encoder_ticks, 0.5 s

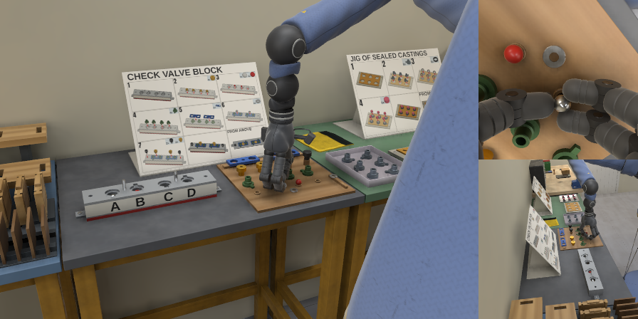R joints 114 41 -122 130 -68 3 64, 579 -206 18, 0 -1 -100, -35 94 -1, 4, tips 0 -15 159, 15 13 160, -15 10 159. Torso joints 639. Camera -52 579 520, 65 -65 -39, -71 -70 0
3341,2520,660,3530,1280,2082,2779,4,0,-15,159,15,13,160,-15,10,159,639

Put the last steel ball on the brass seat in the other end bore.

3372,2461,686,3478,1280,2150,2617,0,0,-13,157,15,10,159,-15,9,159,639
